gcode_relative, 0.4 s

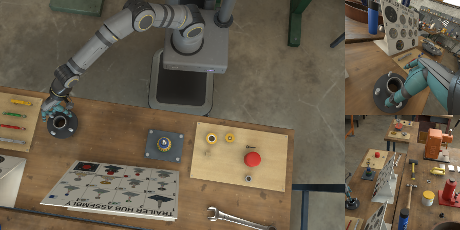R 477 -475 103, 38 11 -92, 26 -97 -1, 61, tips 12 -11 103, 13 89 104, 5 36 62. Base. Camera 685 -26 1172, -23 -1 -97, -8 100 1

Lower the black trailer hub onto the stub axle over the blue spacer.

G91 G1 X-0.5 Y-4.5 Z-14.2 A-0.3 B0.0 C0.4 S60.4
